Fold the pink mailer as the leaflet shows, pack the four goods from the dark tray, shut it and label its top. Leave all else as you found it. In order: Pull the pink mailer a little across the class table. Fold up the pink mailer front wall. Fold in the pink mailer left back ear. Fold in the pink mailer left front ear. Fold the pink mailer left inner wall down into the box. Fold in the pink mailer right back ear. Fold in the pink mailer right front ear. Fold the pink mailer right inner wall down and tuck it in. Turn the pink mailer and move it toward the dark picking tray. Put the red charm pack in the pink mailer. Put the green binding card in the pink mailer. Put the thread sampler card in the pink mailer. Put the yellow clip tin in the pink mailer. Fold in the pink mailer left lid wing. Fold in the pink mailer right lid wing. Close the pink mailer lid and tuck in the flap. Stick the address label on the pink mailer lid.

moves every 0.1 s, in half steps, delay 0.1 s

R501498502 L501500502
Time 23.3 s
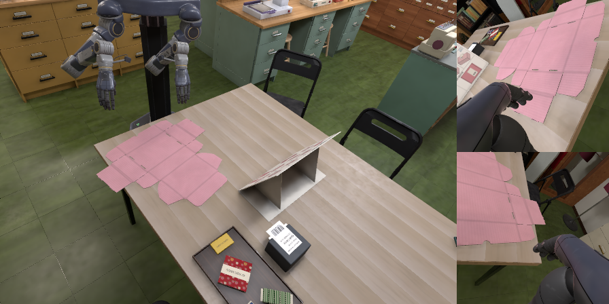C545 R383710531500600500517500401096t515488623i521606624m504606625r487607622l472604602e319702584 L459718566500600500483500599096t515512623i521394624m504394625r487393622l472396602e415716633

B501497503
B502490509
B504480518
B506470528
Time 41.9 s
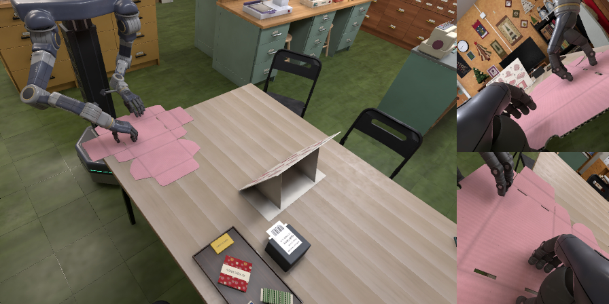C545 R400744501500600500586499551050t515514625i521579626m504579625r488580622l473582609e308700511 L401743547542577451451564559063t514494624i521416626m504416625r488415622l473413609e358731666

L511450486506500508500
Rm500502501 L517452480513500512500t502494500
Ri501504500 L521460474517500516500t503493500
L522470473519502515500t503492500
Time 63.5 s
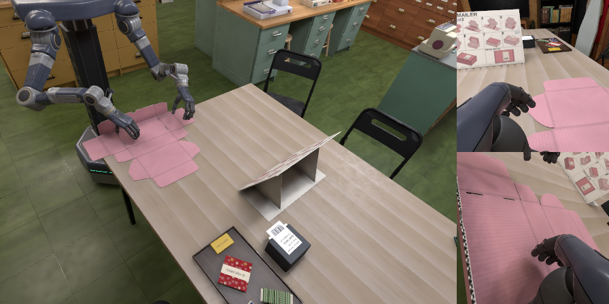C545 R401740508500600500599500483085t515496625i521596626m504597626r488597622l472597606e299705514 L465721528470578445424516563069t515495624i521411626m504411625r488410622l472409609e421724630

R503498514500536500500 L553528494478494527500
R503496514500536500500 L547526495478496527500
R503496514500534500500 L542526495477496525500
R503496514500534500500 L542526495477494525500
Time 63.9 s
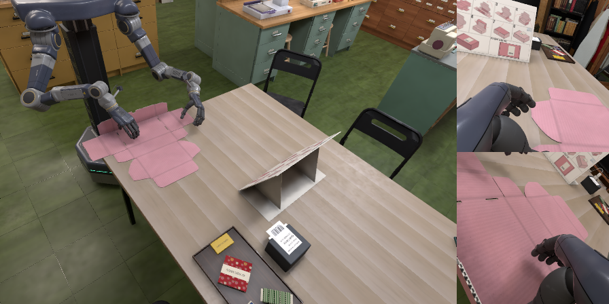C545 R402740511500600500590500457085t515496625i521596626m504597626r488597622l472597606e302708516 L476727526458560432420510558069t515495624i521411626m504411625r488410622l472409609e423723629

R503496514500534500500e526504503 L542526495477494525500
R502498513500532500500e526502503 L542526495477496525500
R500512509498520501500e514506506 L541526493478496527500
R500528504 L537522493479496524500
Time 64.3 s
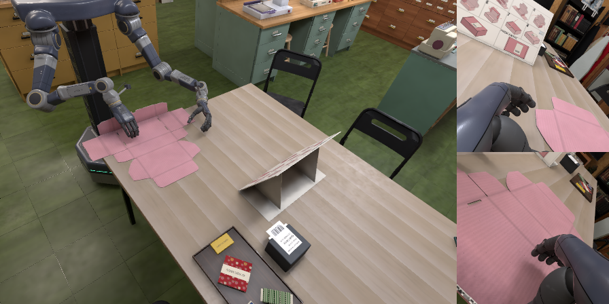C545 R403739513500600500577500437085t515496625i521596626m504597626r488597622l472597606e307710517 L486732524450537421416504555069t515495624i521411626m504411625r488410622l472409609e425720625

R498530501 L519514497487496515500
R497524499 L503504501
R496514502
hold
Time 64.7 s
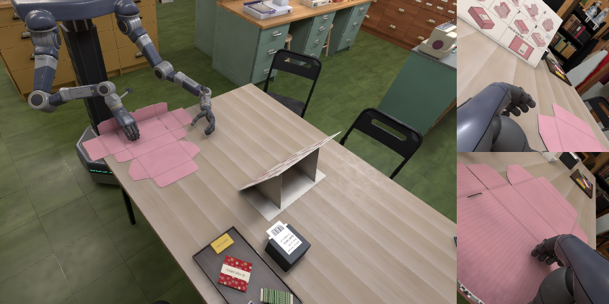C545 R403745513500600499577499436085t515496625i521596626m504597625r488597622l472597606e306712519 L490734523449526418415500553069t515495624i521411626m504411625r488410622l472409609e428715620

Rt500502500m500499500
Rt500506501i500498500m500497500
Rt500510501i500496500m500496500
hold
Rt500508501m500497500 L498496501
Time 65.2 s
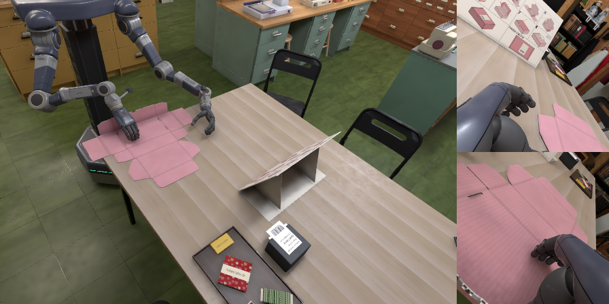C545 R403745514500600499577499436082t515498625i521594626m504597625r488597622l472597606e306712519 L490734523449526418415500553069t515495624i521411626m504411625r488410622l472409609e428715621

Rt500505500 L496494502
Rt500503500i500501500m500500501
Rt500501500
Ri500502500
Rt501500500i500502500
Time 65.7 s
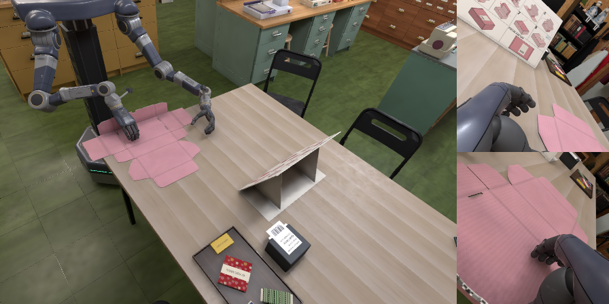C545 R403745514500600499577499436080t515499625i521594626m504595625r488597622l472597606e306712519 L489734523449526418415500553069t515495624i521411626m504411625r488410622l472409609e428716621

R496506502499500498500t500499500m500501500
R495502503492500493500
R491500504482500487500
R491498509475500481500t500499500
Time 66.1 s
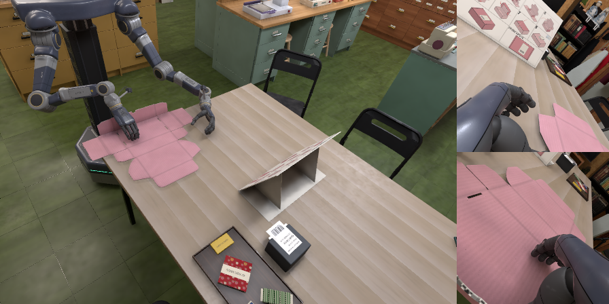C545 R403744514504600495577494436082t515499625i521596626m504596625r488597622l472597606e305713520 L490734523449526418415500553069t515495624i521411626m504411625r488410622l472409609e428716621

R489498510471500479500t500498499i500501499m500501500e462526528
R491498509473500478500
R491500509475500481500t499496499i500501500 L487500484
R493500508479500484500 L468504449
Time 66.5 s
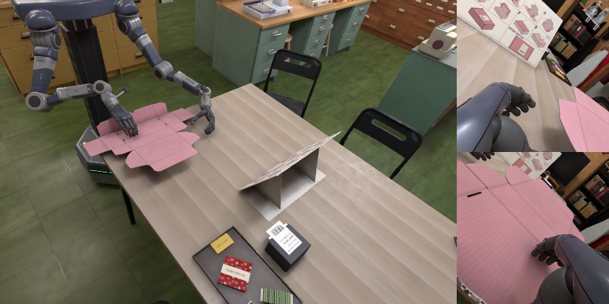C545 R402742515519595476573470439083t516499624i521596625m504597625r488597622l472597606e298718526 L489734523449526418415500553069t515495624i521411626m504411625r488410622l472409609e428716621

R495500507484500486500 L451506424
L445506418
Rt500497500 L449504425
L458502434
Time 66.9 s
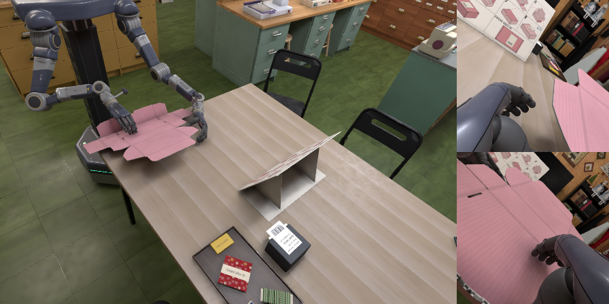C545 R401742516526591467571459442085t514496624i521597626m504597625r488597622l472597606e293722531 L479736507449526418415500553069t515495624i521411626m504411625r488410622l472409609e425715614

R501506497503500505500 L469498451
R504510494513500512500 L479492472
R504512491521500516500 L490490489
R506516490526500521500e531472464 L496492497498502501500
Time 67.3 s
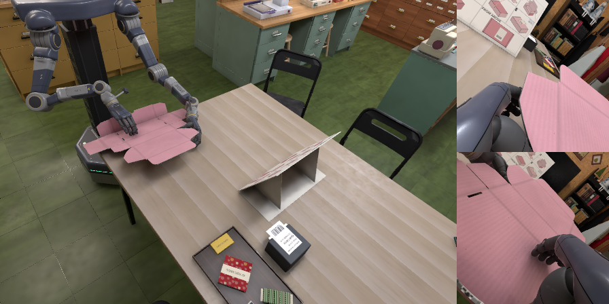C545 R402742515521594474573467440086t515496624i521597626m504597625r488597622l472597606e296721529 L473735497449526418415500553069t515495624i521411626m504411625r488410622l472409609e422713608

R506520490527498522500t500499500 L496492500
R504524491527500522500 L496490502498502501500
R502528495526500521500t500501500 L496486504498506501500t503501500
R501528497520500517500m501500502 L494478505495512503500
